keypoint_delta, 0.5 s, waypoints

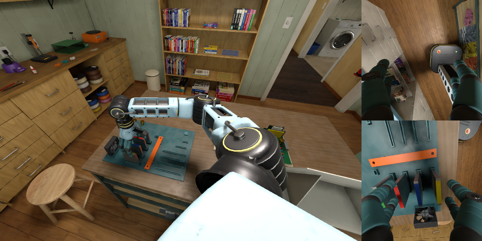R -215 527 385, 0 100 1, -38 1 -92, 92, tips 19 -54 131, 19 54 131, -19 54 131, -19 -54 131. L -408 431 -232, 0 100 0, 58 0 82, 112, tips 19 66 131, 19 -66 131, -19 -66 131, -19 66 131. Base. Head -55 44. Camera 661, 0 70 72, 100 0 0

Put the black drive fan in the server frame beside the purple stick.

R370524469468500514533502489t500500500i500500500m500500501r500500501 L500501499500499500500499500
